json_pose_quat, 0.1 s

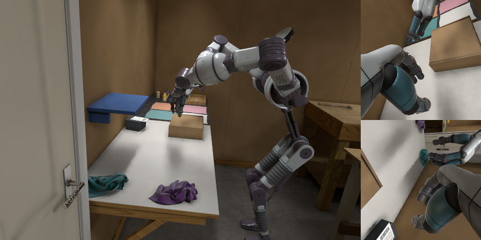R 741 51 1094, 79 -5 -61, 1 100 -7, 35, tips 21 30 153, 30 86 154, 6 85 154. L 695 280 1080, 1 -1 -100, -42 91 -1, 49, tips 21 -23 154, 30 -93 154, 6 -92 155. Base. Camera 603 1715 1509, 5 -95 -32, -99 -7 7
{"right": {"position": [0.741, 0.051, 1.094], "rotation": [0.438, -0.012, 0.898, -0.034], "gripper": 0.035, "thumb": [0.021, 0.030, 0.153], "index": [0.030, 0.086, 0.154], "middle": [0.006, 0.085, 0.154]}, "left": {"position": [0.695, 0.280, 1.080], "rotation": [0.003, -0.217, 0.976, -0.006], "gripper": 0.049, "thumb": [0.021, -0.023, 0.154], "index": [0.030, -0.093, 0.154], "middle": [0.006, -0.092, 0.155]}, "base": [0.000, 0.000, 0.000]}

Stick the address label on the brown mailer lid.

{"right": {"position": [0.750, 0.058, 1.081], "rotation": [0.445, -0.083, 0.889, -0.071], "middle": [0.006, 0.086, 0.154]}, "left": {"thumb": [0.022, -0.023, 0.153], "middle": [0.006, -0.091, 0.154]}}
